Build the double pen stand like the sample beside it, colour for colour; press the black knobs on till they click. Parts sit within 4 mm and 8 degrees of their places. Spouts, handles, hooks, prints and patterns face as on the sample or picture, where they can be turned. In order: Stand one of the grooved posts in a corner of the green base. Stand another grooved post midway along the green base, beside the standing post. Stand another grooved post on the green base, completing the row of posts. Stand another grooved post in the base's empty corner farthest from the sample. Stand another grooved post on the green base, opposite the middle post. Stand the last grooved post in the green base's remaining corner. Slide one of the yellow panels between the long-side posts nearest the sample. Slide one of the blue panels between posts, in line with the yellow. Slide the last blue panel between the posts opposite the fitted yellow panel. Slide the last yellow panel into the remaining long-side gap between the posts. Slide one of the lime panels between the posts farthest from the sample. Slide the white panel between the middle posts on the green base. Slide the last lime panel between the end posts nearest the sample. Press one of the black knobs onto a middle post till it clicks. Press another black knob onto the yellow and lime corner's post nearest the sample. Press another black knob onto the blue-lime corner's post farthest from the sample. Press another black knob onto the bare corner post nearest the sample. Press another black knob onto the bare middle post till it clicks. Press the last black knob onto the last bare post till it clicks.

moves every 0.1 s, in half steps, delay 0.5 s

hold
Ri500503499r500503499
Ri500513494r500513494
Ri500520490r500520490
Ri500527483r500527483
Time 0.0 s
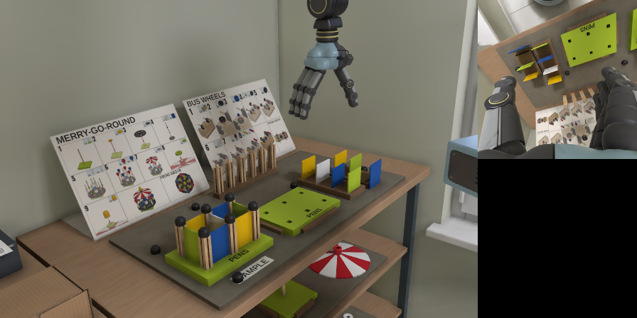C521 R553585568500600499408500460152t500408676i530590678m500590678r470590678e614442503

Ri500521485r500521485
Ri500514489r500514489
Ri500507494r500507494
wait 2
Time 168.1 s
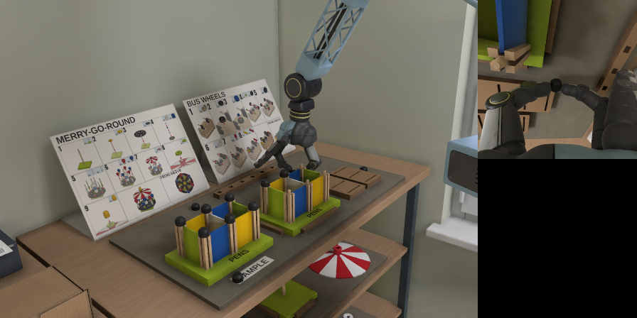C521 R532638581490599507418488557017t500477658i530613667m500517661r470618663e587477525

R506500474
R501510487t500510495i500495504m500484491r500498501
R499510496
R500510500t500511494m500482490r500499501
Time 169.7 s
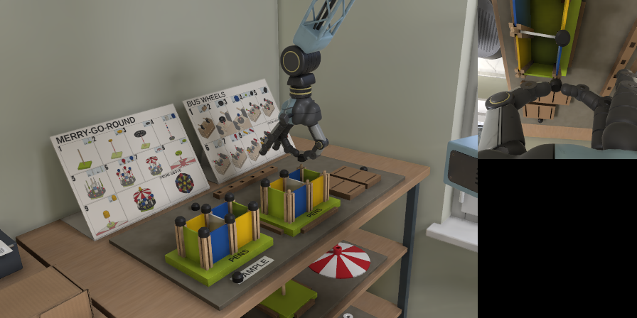C521 R535620561500600500423500563016t500477659i530612667m500516660r470607670e587461510

R500512498508500515500
R501512498507500513500t500518489i500497501m500474483r500498501
R502514500
R500514500t500519488i500498501m500473482r500498501
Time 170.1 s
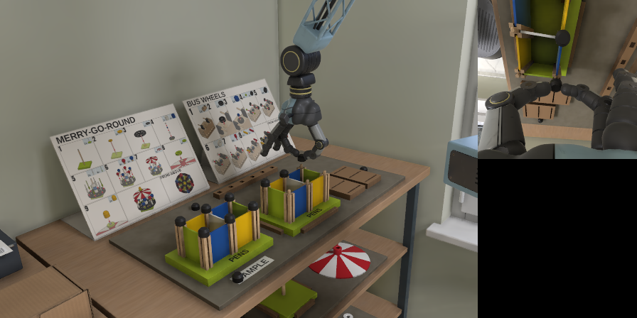C521 R535620561500600500423500563016t500477659i530606671m500516660r470605671e587461510

R500512500
Rt500520488i500498501m500472481r500497502
hold
Rt500521487i500498501m500471480r500498501
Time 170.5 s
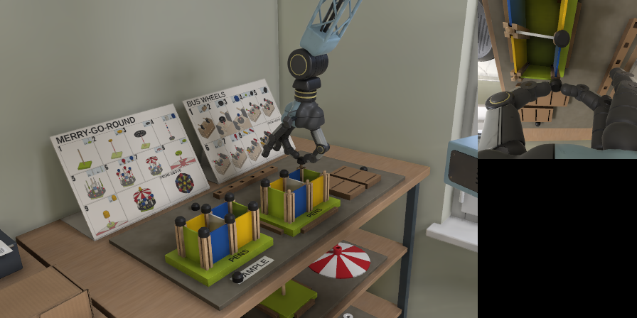C521 R534622561493600505423492563016t500477659i530602672m500516660r470603672e589460510

hold
R500502500t500521486i500498501m500469479r500498501
R500508500
R502514501t500522485i500498501m500468478r500498501
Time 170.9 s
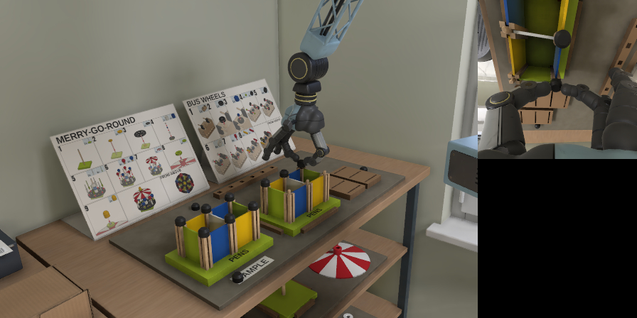C521 R534624561493600504423492563016t500477659i530601673m500516660r470601673e588461511

R502516501
R502520500t500523485i500497501m500467476r500498501
R500520500
hold
Rt500521487i500499501m500465474r500498501
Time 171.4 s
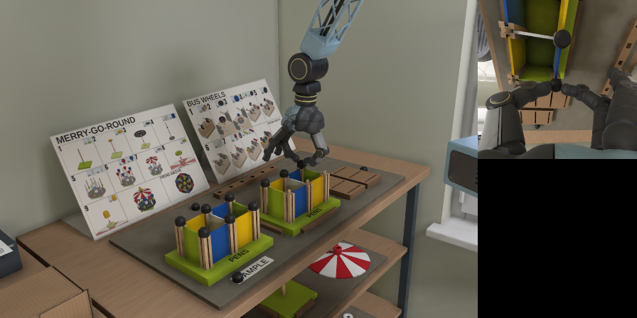C521 R534625561493600504423492563016t500477659i530598674m500516660r470598675e588462511

hold
R502516500t500516491m500472482
R502510500t500506497m500489495r500501500
R502504500t500499500i500500499m500500501
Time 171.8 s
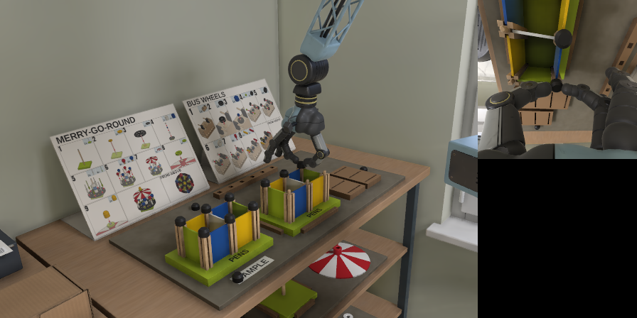C521 R535626561493600505423491563017t500478657i530595675m500518661r470597675e588462512

R502502500m500501500
Rt500499500
Rt500498500m500502500
Rt500496500i500503499m500504500r500502499
R500500500t500494500i500510495m500510499r500510494
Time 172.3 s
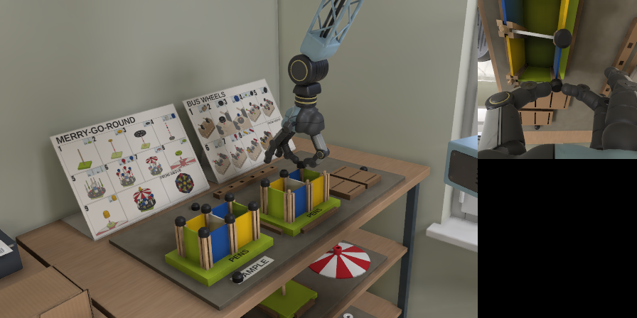C521 R534626561493600505423492563017t500477657i530595676m500517661r470596676e588462512

R500496500t500492500i500520489m500510499r500516491
R500482500t500494501r500516490
R503468503t500498501i500517489m500503500r500516489
R515460511i500512492r500512490
R531466523500500498500i500508494r500509493
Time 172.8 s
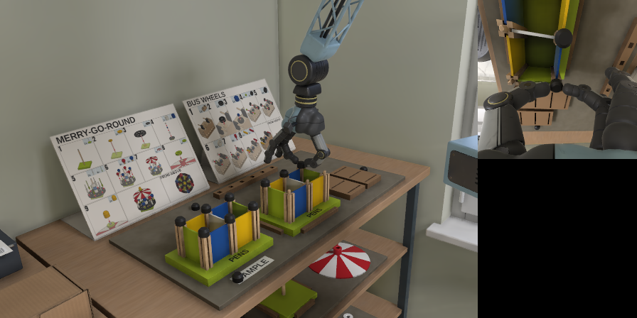C521 R535626561493600504423492563023t500475657i530596675m500520661r470598675e588462512

R556480543i500503497
R573492560497500497500i500501499r500505496
R588500571i500502498
R590500572497500497500i500504496r500502498
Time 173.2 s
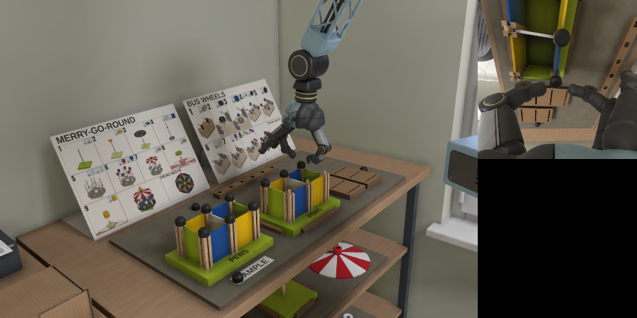C521 R535621562493600505423491563037t500469658i530618662m500529660r470618663e589460511

R592500572499500496500
R592500572499502496500
R592502572497502497500i500503497
R590506572497500497500i500503497
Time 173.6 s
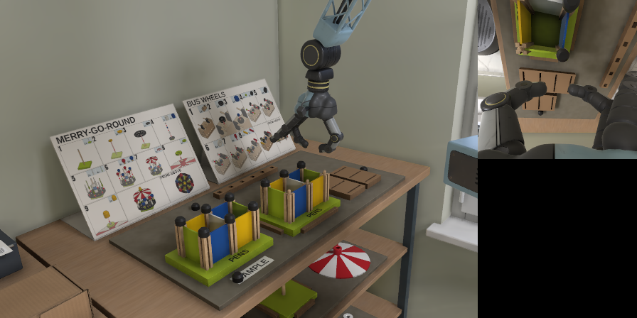C521 R547618571495600503423494563036t500469658i530622660m500529660r470623658e597458513

R588522571499500496500
R583542566499500496500
R572568556
R559582547500500498500i500503497
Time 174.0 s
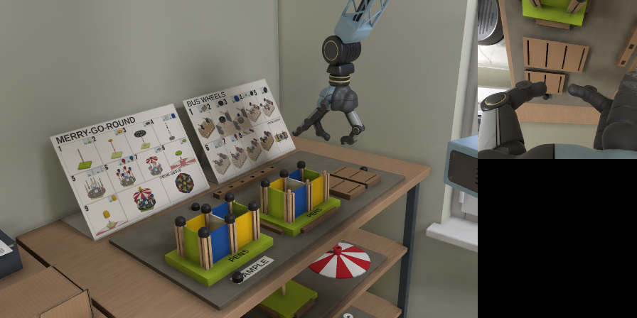C521 R566618586497600502423496564036t500469658i530622660m500529660r470624657e608459521

R541586533
R526576522501500498500
R513554509i500503497
R505530503
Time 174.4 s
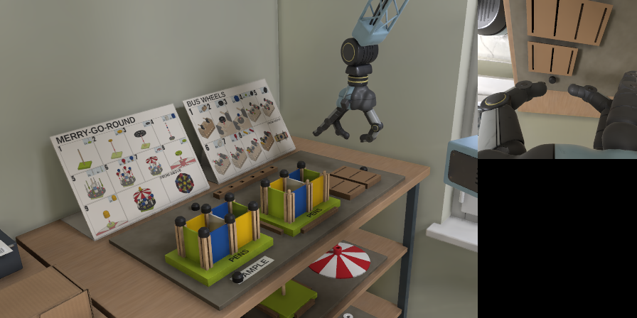C521 R584624600499600500423499563036t500469658i530621660m500529660r470625657e617466530

R502512500i500503497
R500504500i500503497
Ri500503497
Ri500503497
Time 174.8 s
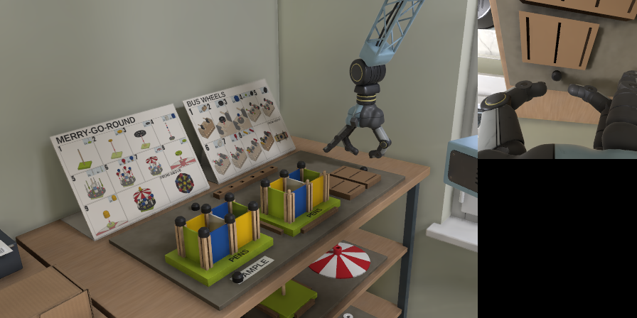C521 R592640606500600499423500563036t500469658i530620661m500529660r470625657e620479540

hold
hold
R500514498t500502500i500509492m500497500
R498528499t500505500i500509492m500495500
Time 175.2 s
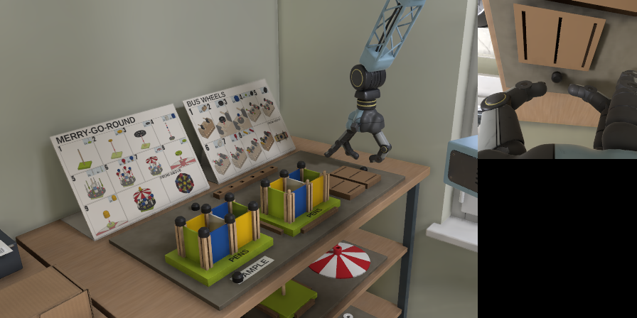C521 R592643607500600500423500563036t500469658i530618663m500529660r470625657e619482542

R498536500m500495500
R499532502t500504500m500495500
R500522500t500503500m500495500
R500514498t500503500m500495500
R500506500t500503500m500495500
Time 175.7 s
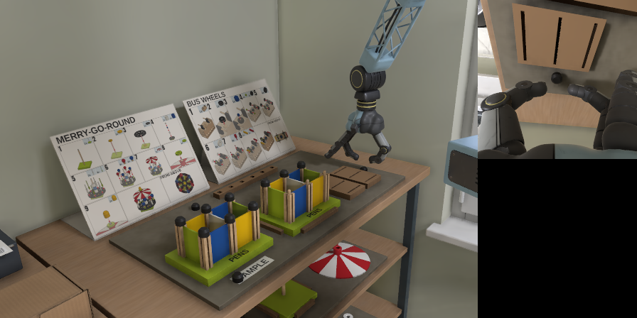C521 R592645606500600500423500563034t500470658i530618663m500528660r470625657e619482542

Rt500504500m500495500
Rt500504500m500495500
Rt500502498i500504496m500495497r500499501
Ri500502498r500497503
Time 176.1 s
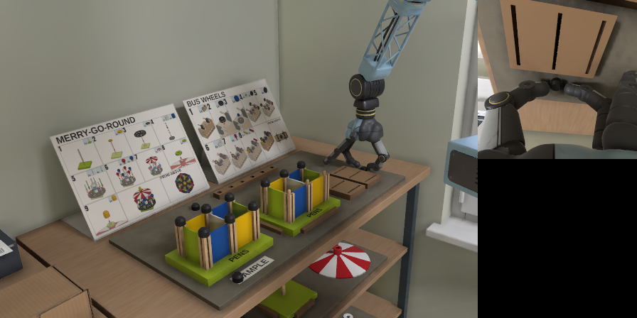C521 R592650607500600500423500563024t500474658i530620661m500522660r470625657e618487544

Rt500504497m500494497r500496504
R500498500i500502499m500494498
R500482500t500505498i500502499m500493498
R500462498t500506498i500501499m500492497
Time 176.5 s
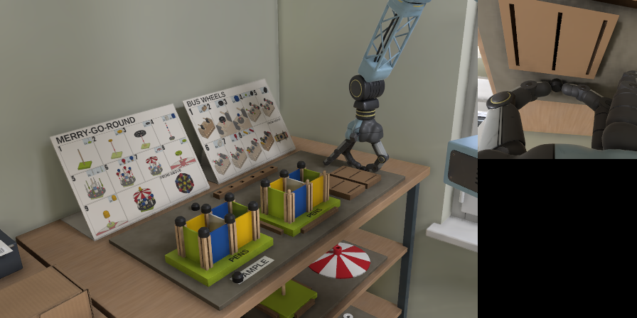C521 R592651607500600500423500563017t500477659i530620661m500518661r470625657e618488544

R493432489500498500500t500506497m500491495r500499501
R484410477498494500500t500507497i500499501m500490495r500498501
R468402463500490500500m500489494r500498501
R458408449500488500500
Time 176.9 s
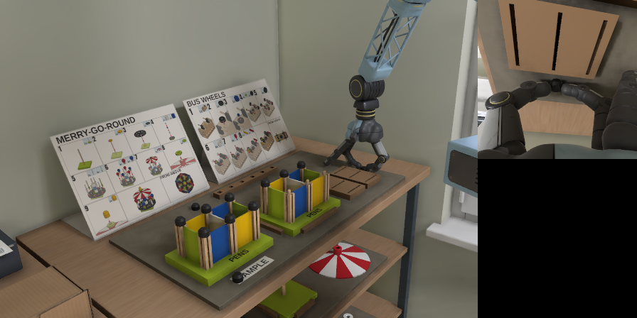C521 R592651607500600500423500563017t500477658i530620662m500517660r470621660e618488544

R447418437498484500500t500508496i500500499m500487494r500495504
R446426433498482499500
R440444426498480499500t500509495i500499501m500486492r500495504
R432462418498480500500t500510495i500494504m500485492r500497502
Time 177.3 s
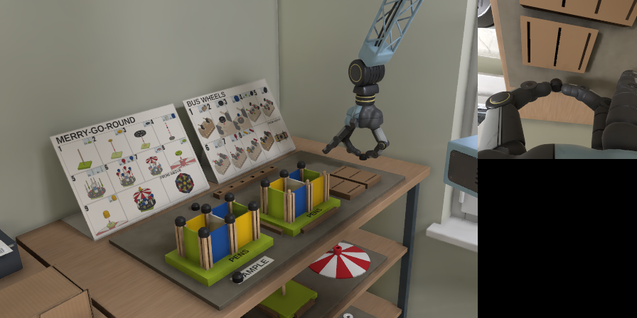C521 R590636604500600500421500561017t500477658i530618663m500517661r470619662e619478539

R427480413498478500500
R428492413500478500500i500497502m500484491r500498501
R428500411500478498500t500511494i500497502m500483490r500498501
R426500411498478500500
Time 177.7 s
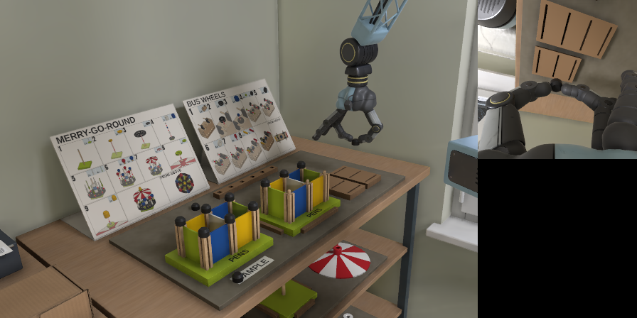C521 R581621593500600501415500553017t500477659i530617663m500517661r470615665e617463528

R426500411498478500500t500512493m500482489r500498501
R430500410498478500500
R428500411500478500500t500513493i500498501m500480488r500498501
R426500411500476500500
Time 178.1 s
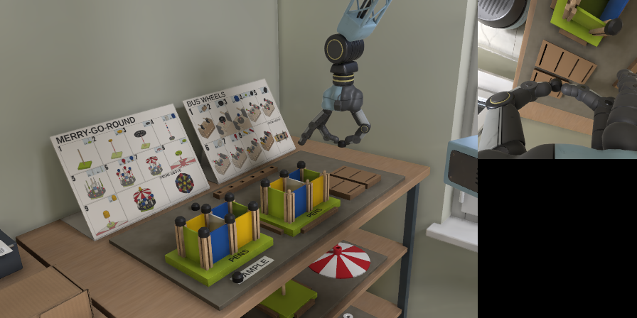C521 R564616573500600501407500538016t500477659i530613666m500517661r470611667e610456518

R427500413498476500500t500514492i500497502m500479487r500498501
R428500413498478500500
R430500412500478500500t500515492m500477486r500498501
R431498414500478500500
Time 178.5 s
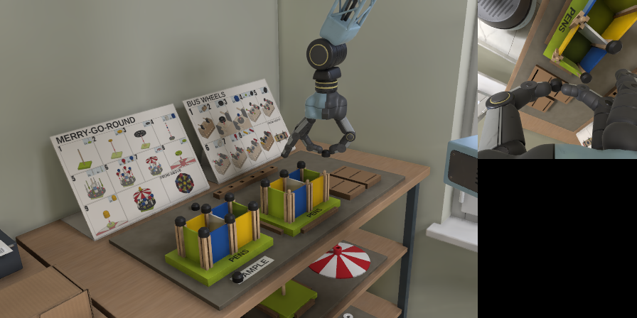C521 R550616555500600500403500522016t500477659i530610668m500517661r470609669e602453511

R438500425500480500500t500516491i500498501m500476485r500498501
R449500439498484500500
R463500454499488502500t500517490i500497501m500475484r500498502
R476502469
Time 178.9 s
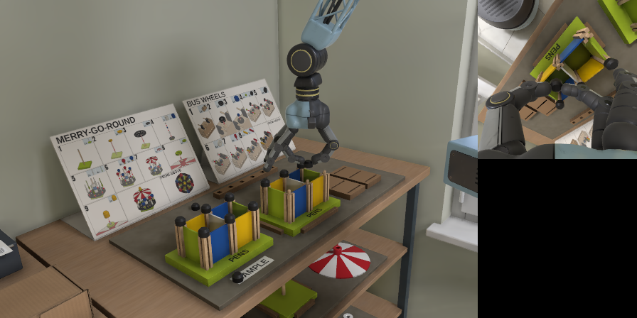C521 R535616537500600500400500506016t500477659i530607670m500517661r470607670e593452504

R488510485500496500500i500498501m500474483r500498502
R495518495
R498518499t500518489i500498501m500473482r500497501
R502512500t500519488i500498501m500472481r500498501
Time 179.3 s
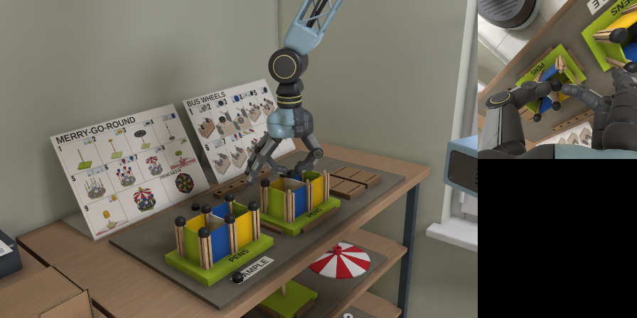C521 R522616522500600500400500493016t500477659i530605671m500517661r470605670e585452497

R502506500
Rt500520488i500498501m500471480r500499501
R500502500
Rt500520487i500498502m500470479r500498501
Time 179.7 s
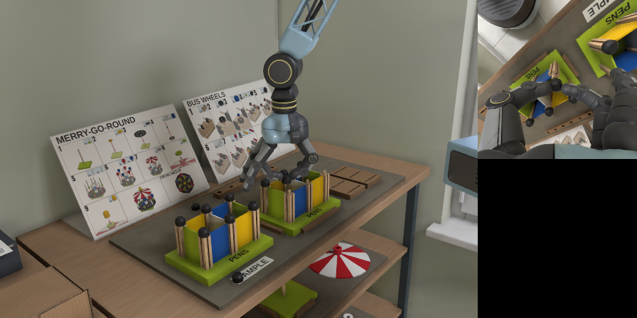C521 R520618519500600500400500490016t500477659i530603672m500517661r470603672e582454496

hold
Rt500521486i500498501m500469477
Rt500522486i500497501m500468477r500498501
hold
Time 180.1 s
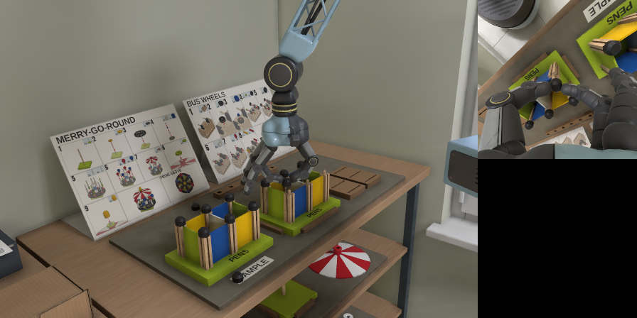C521 R520620519500600500400500490016t500477659i530601673m500517661r470601674e581455497

Rt500523485i500498501m500467476r500497501
hold
hold
R506506499t500523484i500499501m500467475r500498501
R511514495
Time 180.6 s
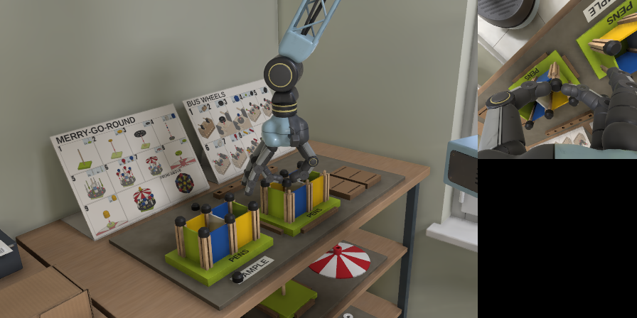C521 R520620519500600500400500490016t500477659i530598675m500517661r470599674e581455497

R509516496
R503514497
R500510500
R500510500
hold
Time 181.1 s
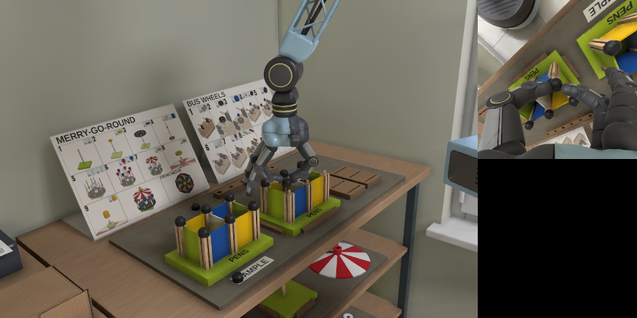C521 R520620519500600500400500490016t500477659i530596676m500517661r470596676e581455497

hold
R500500500
hold
R500502500
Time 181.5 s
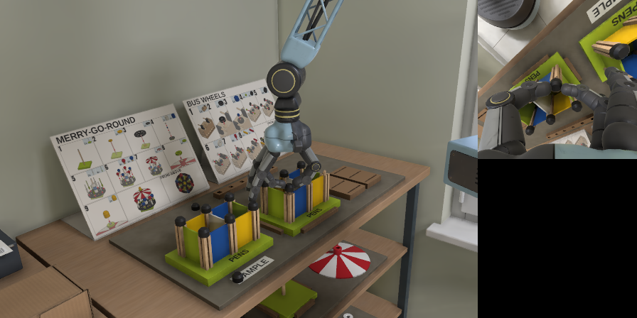C521 R521623518500600500400500490016t500477659i530595676m500517661r470595676e580456497

R500508500
R500514500
R500516500
R501518498
R502520500
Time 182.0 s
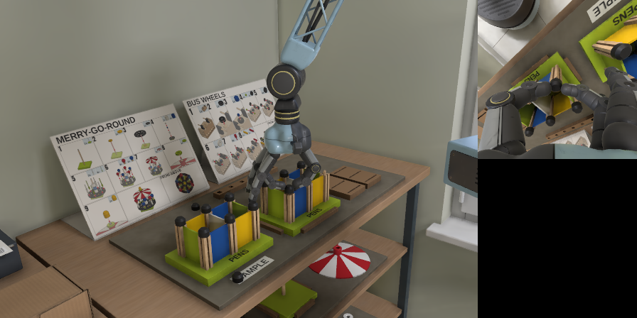C521 R521624518500600500400500490016t500477659i530595676m500516661r470595676e579457497

hold
hold
R500510498t500512494m500481490
R500504498t500500501m500499500
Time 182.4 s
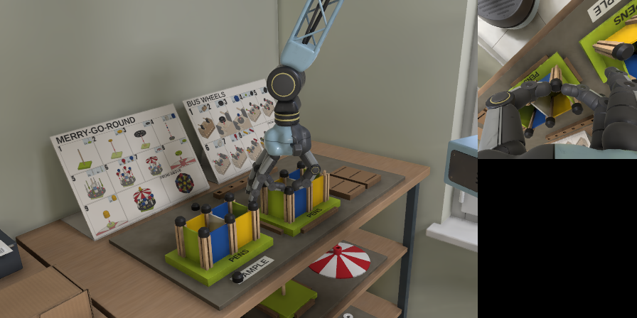C521 R521625518500600500400500490016t500477659i530595676m500517660r470595676e578458498

R502502500t500499500m500500501
R502502500m500501500
Rt500499500m500502500
Rt500498500m500502500
Rt500494500i500502499m500506500r500502499
